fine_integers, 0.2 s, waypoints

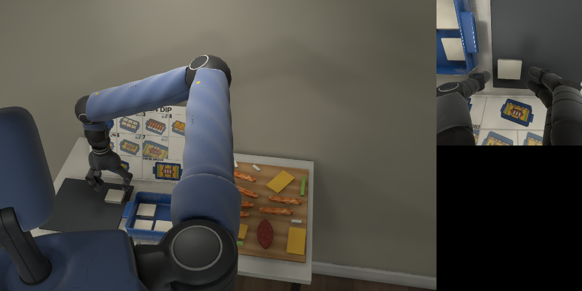R 816 -80 85, 0 0 -100, 44 90 0, 76, tips 0 -50 176, 15 48 178, -15 48 178. Camera -334 -163 1332, 69 -19 -70, -28 -96 -2
81599,-8016,8485,-7129,-30583,41,7566,0,-4985,17632,1517,4816,17826,-1517,4845,17810

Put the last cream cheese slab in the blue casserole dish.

81690,-8030,5020,-7129,-30589,40,7156,0,-4585,17632,1517,4416,17826,-1517,4445,17810
